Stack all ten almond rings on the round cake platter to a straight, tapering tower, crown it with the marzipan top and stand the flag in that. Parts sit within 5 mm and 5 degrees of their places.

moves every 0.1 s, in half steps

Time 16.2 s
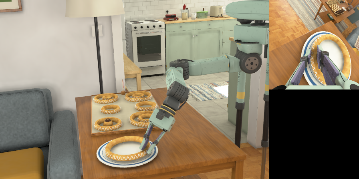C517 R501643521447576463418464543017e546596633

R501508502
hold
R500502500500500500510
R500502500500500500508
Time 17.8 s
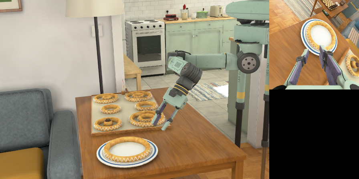C517 R516629550443576468422464552033e545588659

R533492607499514498500
R534494611500514497500
R531498611500514497500
R529502612500512497500
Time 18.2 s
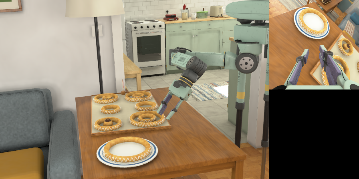C517 R523627573441576473428465560033e550588679

R526506607500512497500
R521512601502510499500
R512516585502508499500e542522571
R501522556500506497500e530522548
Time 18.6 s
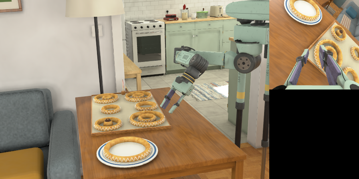C517 R528629594439576477432465564033e559591698

R491524529
R487522509502502499500
R488516501
R493508497
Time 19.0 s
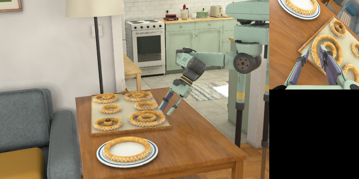C517 R526633598440577478433466566033e561593701

R496506498
hold
hold
hold
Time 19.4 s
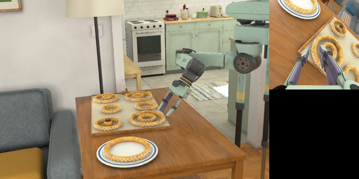C517 R525634597440577478433466566033e561594701

R489514495
R476530490498502501500
R469540488
R469540488
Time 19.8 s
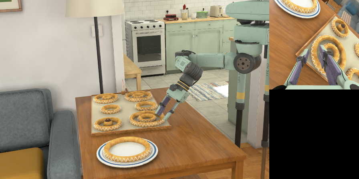C517 R521639596439577478433466566033e560597699

R474532492
R483524493500500500492
R490514497
R496510501501500502480
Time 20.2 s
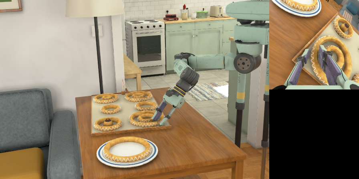C517 R517644594439576478433466566029e559600698

hold
R497508502
hold
R498502501
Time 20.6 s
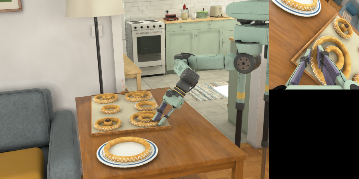C517 R517645594439576478434465566018e559600698

R498484501500500497494
R497458500
R495428486500498500500
R494414467501494502500
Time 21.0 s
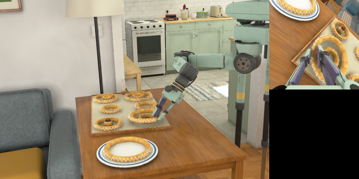C517 R516636593440577478433466566018e558595697

R485424439501492502500
R478442412501490502500
R475460397500486503500
R474468393500486503500
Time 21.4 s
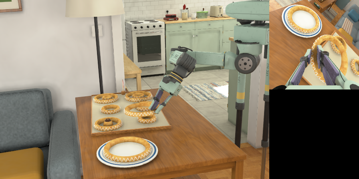C517 R513624579441577475429466561017e551588682

R474478393498486501500
R473486388498484501500
R473494391500484503500
R472500390500486503500
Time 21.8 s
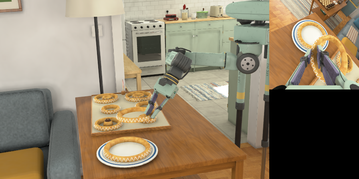C517 R506620552445577467421466552017e546586662

R473510391500486503500
R475520394500486503500
R476530406500490503500
R481536422500492503500
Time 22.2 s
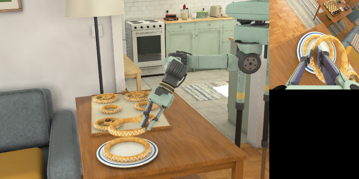C517 R502623532448577463417466545017e545587641

R486538451497494502500
R492536476497496502500
R497528492
R499520498501498502500
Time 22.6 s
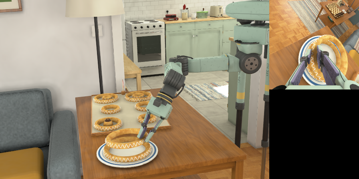C517 R499631522449576460416466542017e546592636

R498512501
R498508501
hold
hold
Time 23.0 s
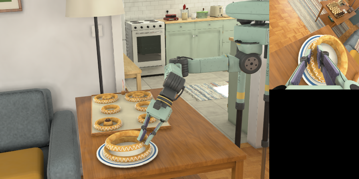C517 R499634522450576460416466541017e546593636

hold
R504512502504500502500
R505524504508500504500
R504524502506500505500
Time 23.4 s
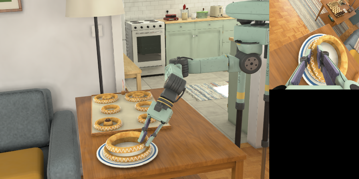C517 R499636523449577462416464540017e546593635

R501518502505500504500
R501510502504500502500
R500508500
hold
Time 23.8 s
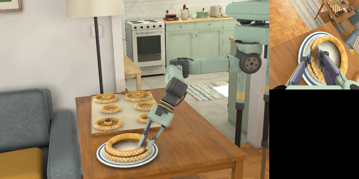C517 R500639523447577464416462539017e546594634

R500504500500500500510
R501502502500500500508
hold
R500500500
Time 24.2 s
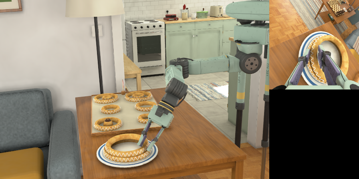C517 R500639523448577464416462539025e546594634

R502496499501500502505
R511478502
R524456510500502500500
R530442538499506498500
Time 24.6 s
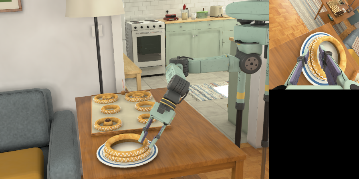C517 R502635524447577464417461540031e546591635

R533440565499512498500
R525452588500516500500
R521464604500518500503
R515474610500518500500
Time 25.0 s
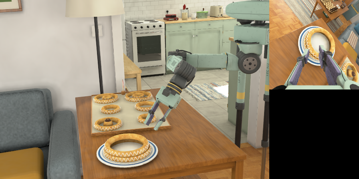C517 R508625538444576468421461547031e545585650

R512480612500520500500
R509484615500522497500
R508490613500522497500
R506492614500524500500
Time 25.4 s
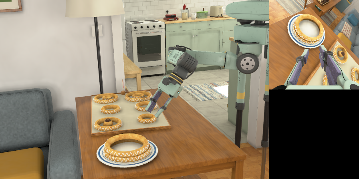C517 R511620565440576477429462560034e547583669

R505492620500526500500
R505494615499524498500
R503498616499524498500
R501500618499526498500
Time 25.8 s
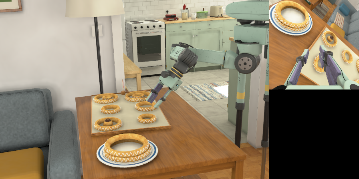C517 R512619590436576487441463572034e554583687

R501500618500528500500
R500502616500526500500
R499504614499526498500
R498506617499526498500e556518573
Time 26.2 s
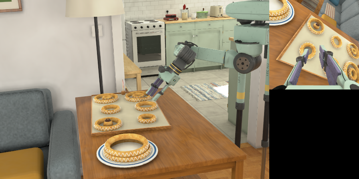C517 R512619614435576498456464582034e564584704

R498506617500524500500
R496508614500524500500
R493510614500524500500
R492514615500522500500
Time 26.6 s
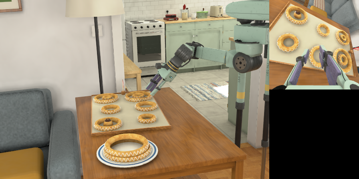C517 R511621639435576509471464589034e578588719

R491516613500520500500
R488520610499520498500
R484524608499518498500
R479530594500516500500
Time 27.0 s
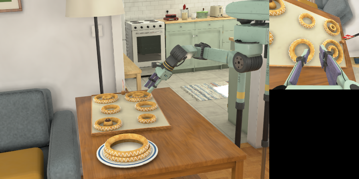C517 R509625663438576517483466592034e593592729

R476534579500514500500
R477532554500510500500
R480526527
R484518512501502502500
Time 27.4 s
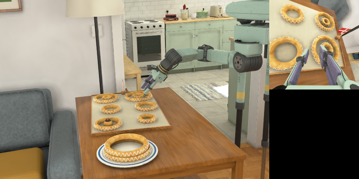C517 R504631675439576522490466593034e598596731

R491514504
R494508502
R496506501
hold
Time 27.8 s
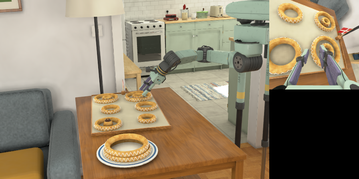C517 R502634676439576522491465593034e598597731

hold
R500500500
hold
R498502501
R488516504
R475530506499500498500
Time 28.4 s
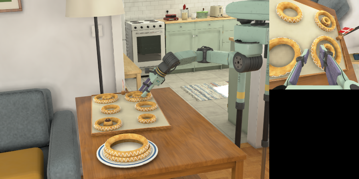C517 R500636677439576522491465593034e597598731

R467538509
R468538511
R476532508
R483522507500500500492
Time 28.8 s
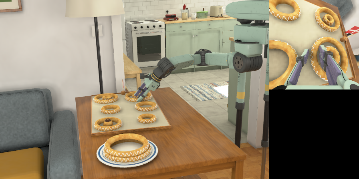C517 R494644679440577522490466593033e595602729

R491514504
R495508504
hold
R500506503501500502488
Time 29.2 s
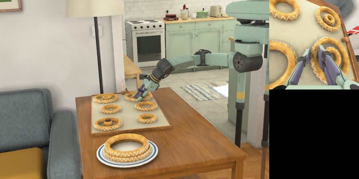C517 R493644679439577521490466594025e595602729

hold
hold
hold
R498502501
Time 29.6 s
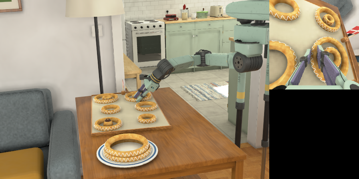C517 R493645679439576522490466593019e595603729

R498484501499500498494
R503464500
R512448499
R523444491503496500500
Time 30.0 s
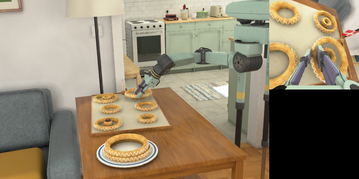C517 R495637679439577521490466594018e595600730

R533444464503492500500
R539446437500490500500
R535450415500486500500
R524458404502484499500
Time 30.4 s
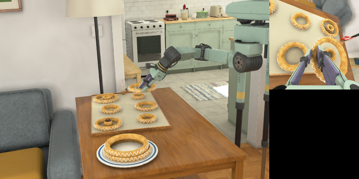C517 R502626665437576516482466592018e593594729

R515466395502482499500
R510472394500482500500
R507476394500482500500
R505478390500480500500
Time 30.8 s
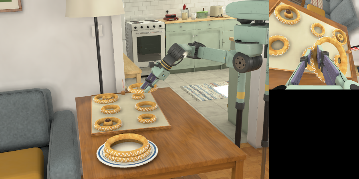C517 R504620642436577508470466589018e580588721

R502482390500478500500
R501484393500478500500
R499484392500480503500
R499486392500480503500
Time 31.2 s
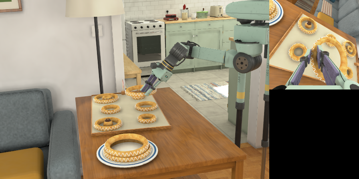C517 R504617618436576498456466583018e567585708

R497490391500478500500
R496492392500478500500
R496492392500478500500
R494494393498478501500
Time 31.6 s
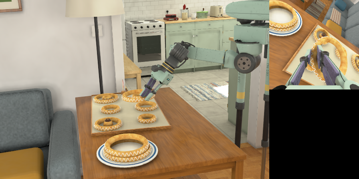C517 R503615595437577487443466575018e556583693

R493496391498476501500
R491498393500478503500
R493498391501478502500
R493500391501480502500
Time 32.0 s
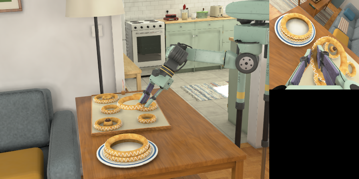C517 R502615571440577478432466565018e549582676

R492502390498480501500
R491506393498480501500
R490510394498480501500
R490514394500482503500
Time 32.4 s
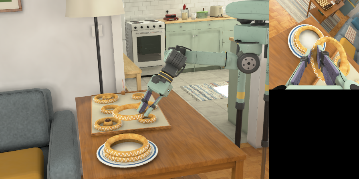C517 R500616548444577469423466554018e545582658

R488518395500484503500
R489524397498486501500
R490530411498488501500
R492536431500490503500
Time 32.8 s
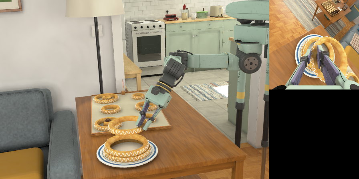C517 R498622527447577463418466546018e545585640

R494534457500492503500
R495528479
R496520495500498500500
R500516500
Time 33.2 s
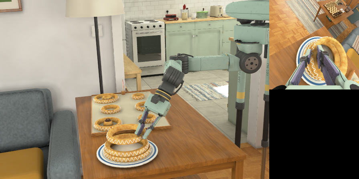C517 R497628523448577462417466544018e546589634

R500512500
R500508500
hold
hold
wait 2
